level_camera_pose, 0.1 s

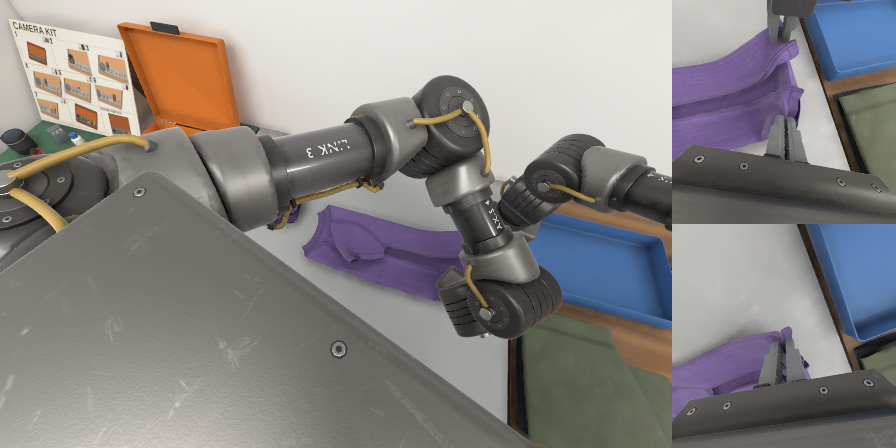R 354 612 332, 9 98 15, 87 0 -50, 7. L 283 612 211, 40 82 41, 72 0 -69, 2. Base. Camera 716, 0 86 52, 100 0 0
R589653333509598515587500450007 L571653303540582541572500431002 B500500500

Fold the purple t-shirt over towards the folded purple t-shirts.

R589653333509598515587500450005 L571653303540582541572500431004 B496500518
